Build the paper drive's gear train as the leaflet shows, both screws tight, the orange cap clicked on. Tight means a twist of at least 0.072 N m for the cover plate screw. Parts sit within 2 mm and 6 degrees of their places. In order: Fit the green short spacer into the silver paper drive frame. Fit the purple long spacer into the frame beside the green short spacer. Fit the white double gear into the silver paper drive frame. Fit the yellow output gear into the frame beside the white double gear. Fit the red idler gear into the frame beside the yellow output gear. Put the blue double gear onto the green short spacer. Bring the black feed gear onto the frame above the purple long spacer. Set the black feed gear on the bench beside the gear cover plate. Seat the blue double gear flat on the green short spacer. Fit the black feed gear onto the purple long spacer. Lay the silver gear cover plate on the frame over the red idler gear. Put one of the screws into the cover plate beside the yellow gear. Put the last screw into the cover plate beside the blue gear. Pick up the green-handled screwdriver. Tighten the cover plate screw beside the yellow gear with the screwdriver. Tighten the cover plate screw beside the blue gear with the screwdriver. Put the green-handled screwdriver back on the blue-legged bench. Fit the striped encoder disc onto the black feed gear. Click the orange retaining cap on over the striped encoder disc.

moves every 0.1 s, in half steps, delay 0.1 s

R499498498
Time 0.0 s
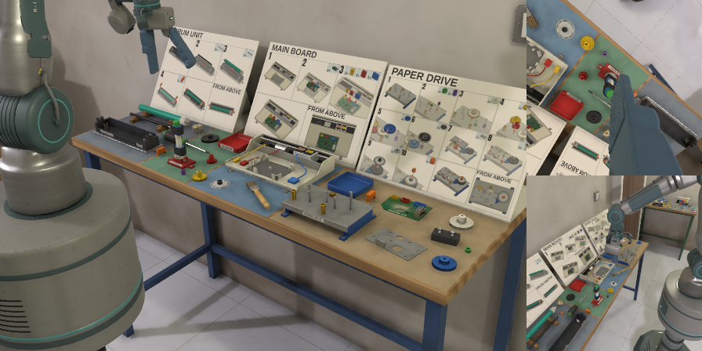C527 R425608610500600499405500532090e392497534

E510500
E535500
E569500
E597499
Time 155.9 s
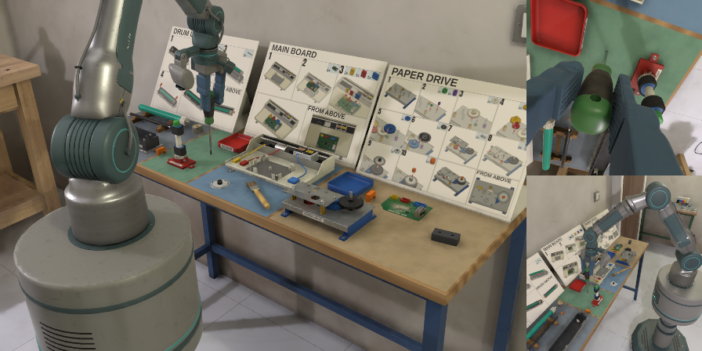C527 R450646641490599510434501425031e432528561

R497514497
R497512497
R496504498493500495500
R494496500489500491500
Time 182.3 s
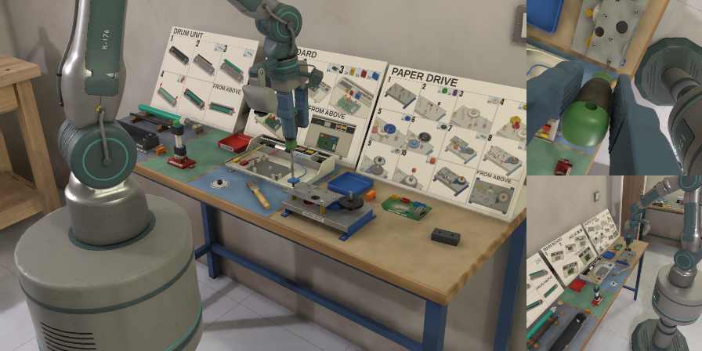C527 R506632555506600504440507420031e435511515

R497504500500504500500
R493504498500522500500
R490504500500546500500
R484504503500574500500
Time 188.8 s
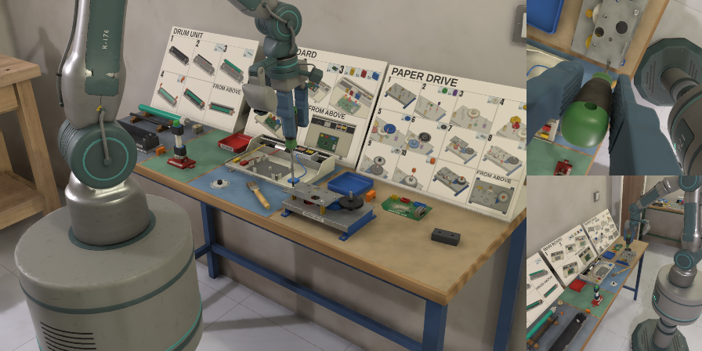C527 R506631555507600503440507420031e435511515

hold
hold
R499498498502500499500
hold
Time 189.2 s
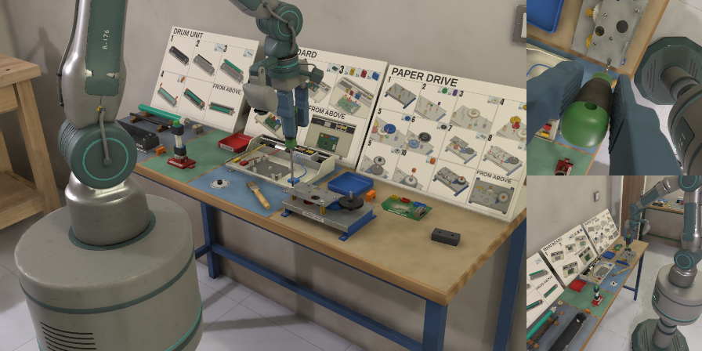C527 R506631555506600504440507420031e435511516

R498500497
R496504498
R497506500
R497504500501502502500
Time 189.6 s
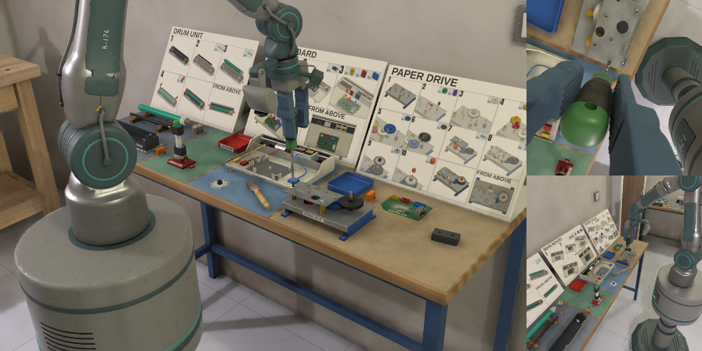C527 R506632555506600505440507420031e435511516

R494502499501522502500
R490502500501546502500
R483500502500574500500
R479502505503596500500
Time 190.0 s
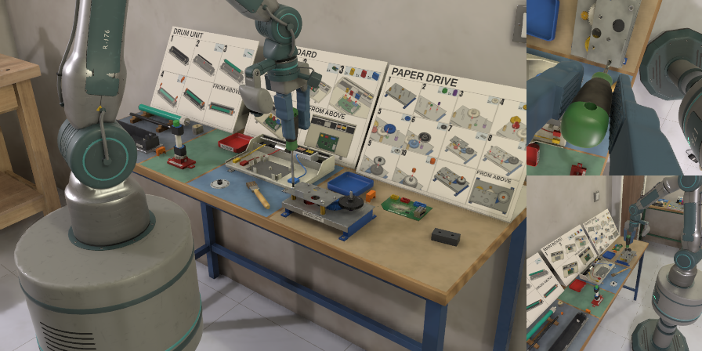C527 R505633555506600504427507432031e435511516

R480502508502604501500
R485500511502606501500
R487500514502608502500
R490502516504608502500
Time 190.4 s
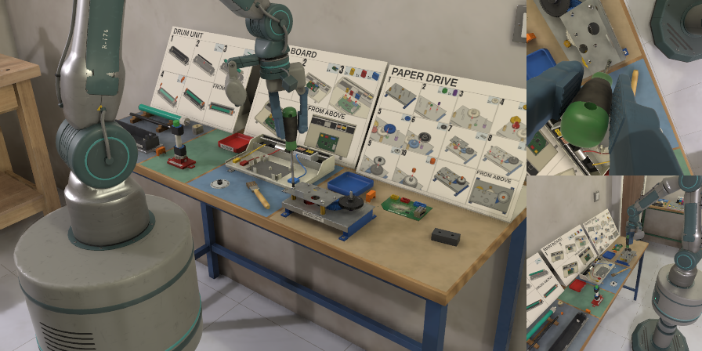C527 R502633557508600497400508500031e434511517

R493502516504608501500
R496502517503608501500
R500502517503606500500
R502502516503606500500
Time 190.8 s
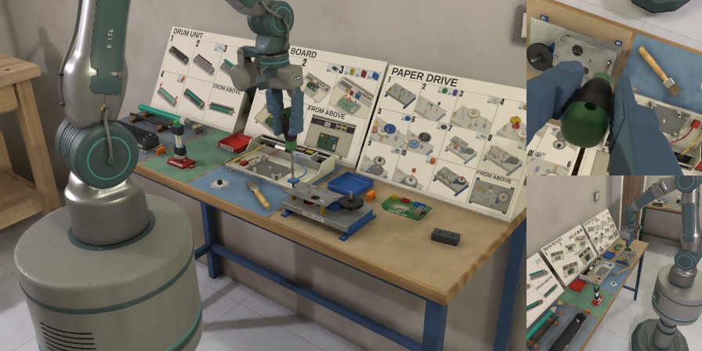C527 R501633561504600493432508573031e437512520

R506502513503608499500
R508502512502608501500
R513502508502608500500
R514502505502608500500
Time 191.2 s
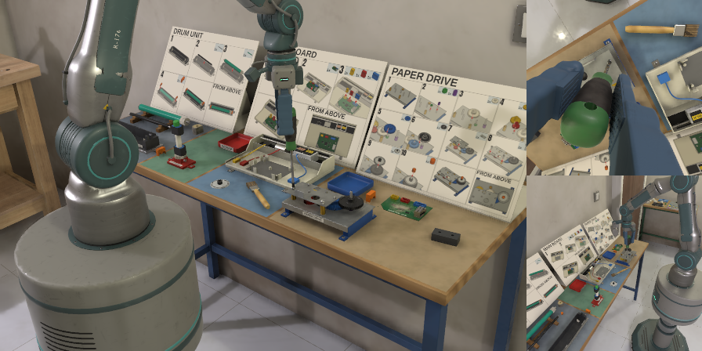C527 R503633564498600492505508600031e441514524

R515502500502608500500
R514502497502608499500
R514502495500608500500
R512502492500608500500
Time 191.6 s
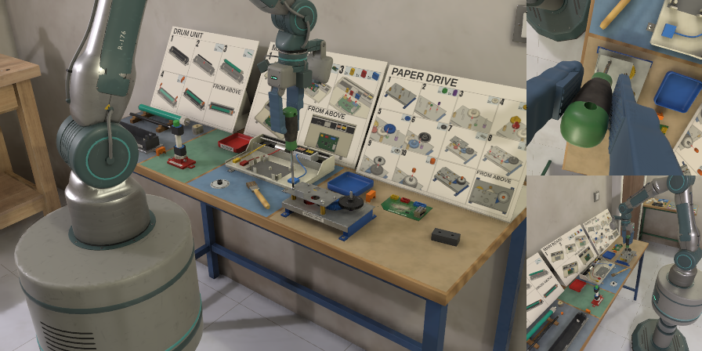C527 R507633565493600497576507565031e445515524

R511502488500608500500
R509502484500606500500
R506502483498608500500
R502502482498604500500
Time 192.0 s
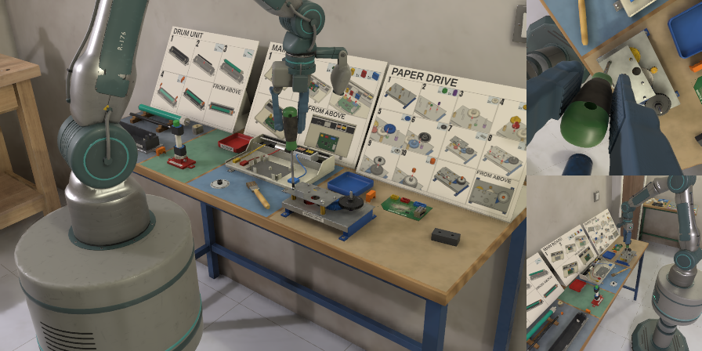C527 R510633563493600503599507491031e446515522

R499502484500584500500
R497502486501562502500
R497502492498534501500
hold
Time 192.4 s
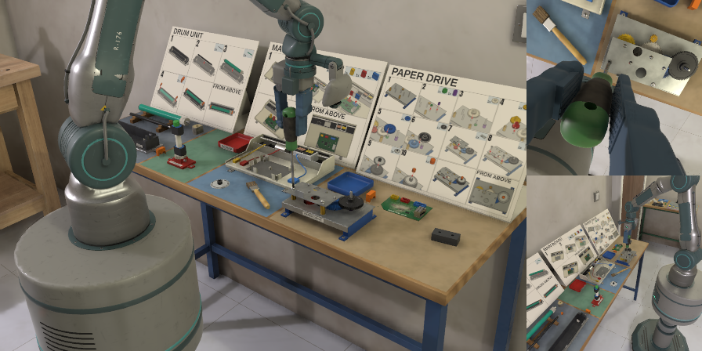C527 R511633560496600507574508433031e444514520

hold
hold
R496498499
R496492499
R496490499
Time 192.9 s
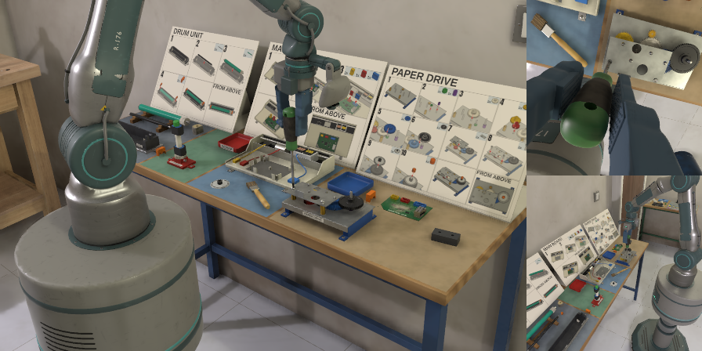C527 R511633560496600507571507430031e444514520

R496488499500496500500
R496492501500478500500
R497494506500454500500
R496498511500426500500
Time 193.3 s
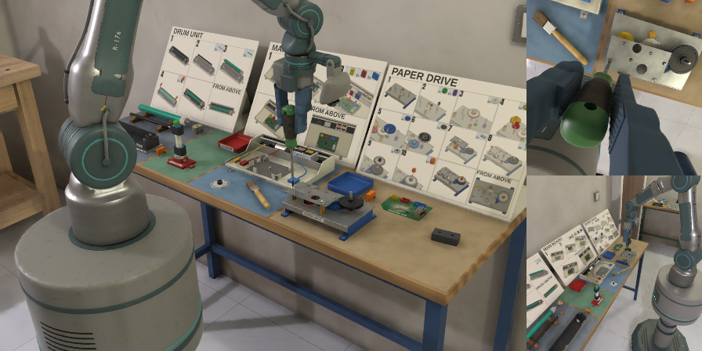C527 R510631560496600506576507435031e443514519

R493498515500406500500
R487496515500398500500
R485496512500394500500
R482496509500394500500
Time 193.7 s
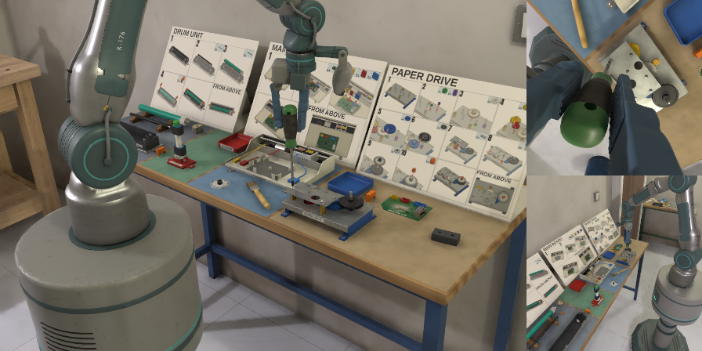C527 R509631563493600502600507495031e445515522

R483498507500394498500
R482498504501394498500
R479496499500394500500
R480496495500394500500
